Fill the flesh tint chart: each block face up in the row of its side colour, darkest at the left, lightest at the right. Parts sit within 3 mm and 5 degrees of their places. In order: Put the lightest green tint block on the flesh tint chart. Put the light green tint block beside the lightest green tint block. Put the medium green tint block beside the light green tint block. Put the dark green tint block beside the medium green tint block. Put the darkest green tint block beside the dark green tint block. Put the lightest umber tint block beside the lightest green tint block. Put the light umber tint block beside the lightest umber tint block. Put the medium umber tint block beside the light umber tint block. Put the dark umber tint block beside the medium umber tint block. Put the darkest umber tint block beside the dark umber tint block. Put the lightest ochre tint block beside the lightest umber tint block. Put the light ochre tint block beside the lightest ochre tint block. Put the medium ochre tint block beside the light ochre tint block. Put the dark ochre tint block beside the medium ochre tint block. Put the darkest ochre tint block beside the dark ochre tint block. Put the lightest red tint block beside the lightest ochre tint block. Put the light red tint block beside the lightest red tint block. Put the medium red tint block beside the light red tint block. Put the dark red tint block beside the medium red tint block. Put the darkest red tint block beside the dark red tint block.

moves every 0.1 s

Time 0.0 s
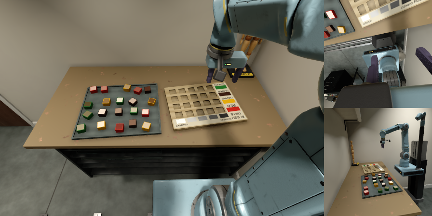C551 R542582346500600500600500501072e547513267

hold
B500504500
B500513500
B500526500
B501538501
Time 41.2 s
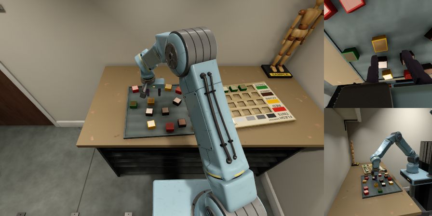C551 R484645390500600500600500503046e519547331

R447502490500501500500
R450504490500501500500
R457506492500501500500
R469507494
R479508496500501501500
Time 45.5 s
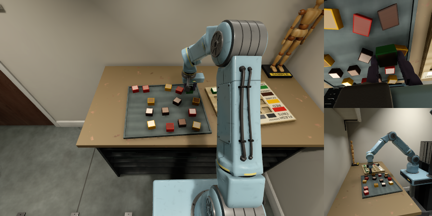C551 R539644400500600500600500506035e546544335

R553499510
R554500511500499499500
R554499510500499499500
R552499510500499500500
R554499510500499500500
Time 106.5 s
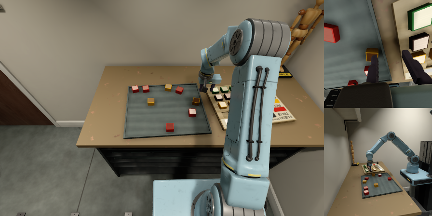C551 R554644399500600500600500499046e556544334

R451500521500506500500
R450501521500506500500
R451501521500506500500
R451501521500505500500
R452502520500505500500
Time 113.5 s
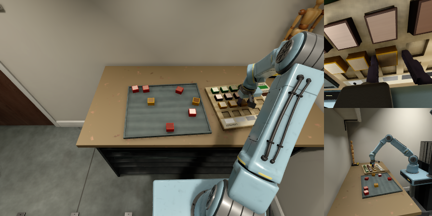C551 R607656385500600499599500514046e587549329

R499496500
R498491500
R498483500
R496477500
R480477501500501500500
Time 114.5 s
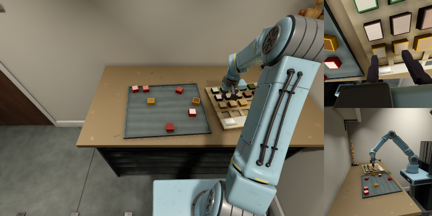C551 R580644386500600499599500512046e570539326

R443500502
R444500502500502500500
R443500502
R442500503501501501500
R443501502501501501500e474501504
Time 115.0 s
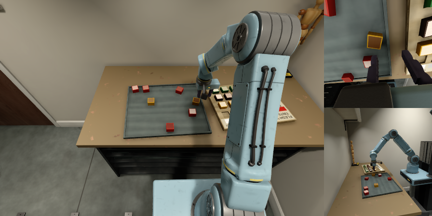C551 R549644387500600500600500509046e553538328

R444501502500502500500e474503505
R443500503e471505505
R443500503500501500500e469506504
R443500502500502501500
R444501502
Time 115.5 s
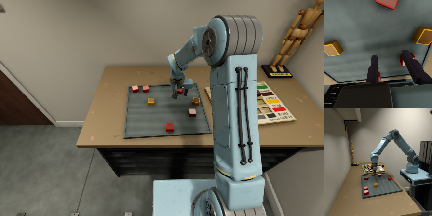C551 R518644389500600500600500506046e537540330

R443501502500501500500
R445502502500501500500
R448503502500502500500
R456505502
R467507501501501501500
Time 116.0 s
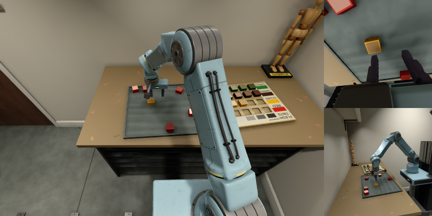C551 R489646390501600500600499503046e521547332

R479508501
R489505501
R497502500
hold
hold
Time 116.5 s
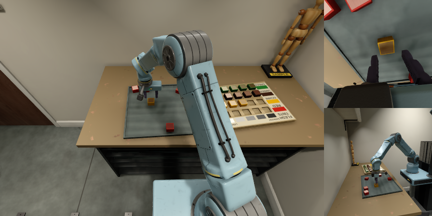C551 R484648391500600500600500503046e517549333

R500509500
R500518500
R500520500
R500516500
R500511500
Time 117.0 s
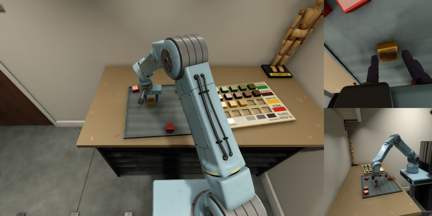C551 R483656391500600500600500503046e516553336

R500508500
hold
hold
R500500500500500500460
R500500500500500500460
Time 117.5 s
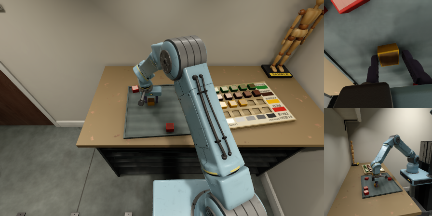C551 R483658391500600500600500503046e516554337

R500500500500500500460
R500499500500500500461
hold
R500500500
hold
hold
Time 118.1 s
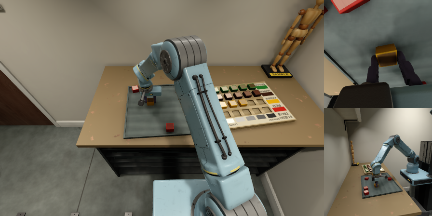C551 R483658390500600500600500503035e516554336

R500489500
R503478500
R515473500
R530476499
R543482499
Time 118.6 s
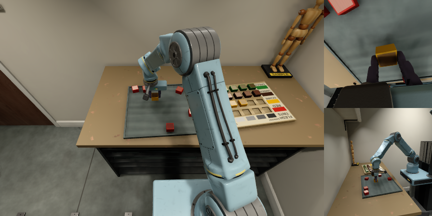C551 R490648390500600501600500503035e521547333

R551490499499499500500
R554496500499498499500
R554498499500498499500
R553499498
R553499499500499500500
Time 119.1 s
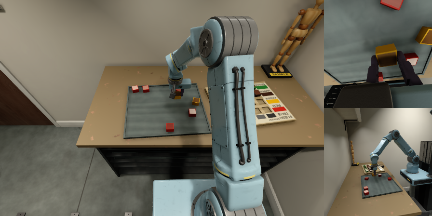C551 R522645389500600500600500505035e537540330

R554499500
R554499499500499500500
R554500499
R554499499500499500500
R553499499500498499500
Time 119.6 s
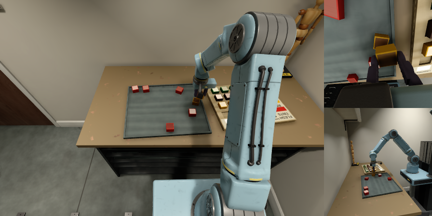C551 R551644389500600500600500508035e553538328

R555499499
R554499499500499500500
R555499499500499500500
R555499499500499500500
R553500500500499500500
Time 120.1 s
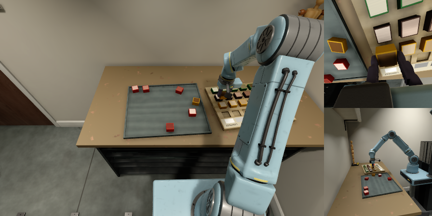C551 R581644388500600500600500510035e569539327

R554500499500499500500
R554499499500499499500e531508496
R554500499500499499500e531510497
R553502499500499500500
R547506499500499500500
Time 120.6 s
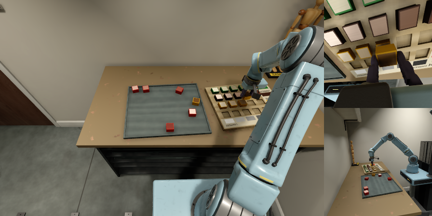C551 R610644387500600500599500512035e585545325

R540509499500499500500
R529512500500499500500
R517512500
R506508500
hold
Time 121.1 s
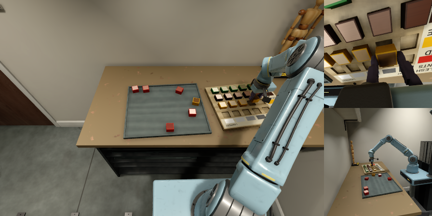C551 R621650387500600500599500513035e593551326

hold
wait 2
R500505500
R500511500
R500512500
R500509500
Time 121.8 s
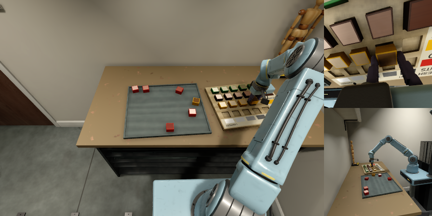C551 R621653387500600500599500513035e594553328

R500508500
R499508500
R499506500
R500507500500499501511
hold
